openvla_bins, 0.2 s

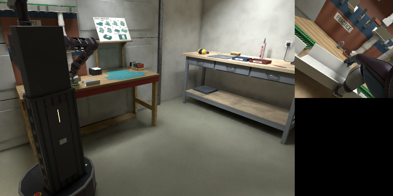R -709 -171 1785, -16 83 53, -59 -52 62, 71, tips 11 1 105, 21 86 105, 5 83 106, -8 33 51, -18 33 46. Base. Camera 1301, 1 -93 -36

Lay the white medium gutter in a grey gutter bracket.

102 111 111 129 121 127 178 128 128 128 128 128 128 128 128 128 128 128 128 128 128 127 128 128 128
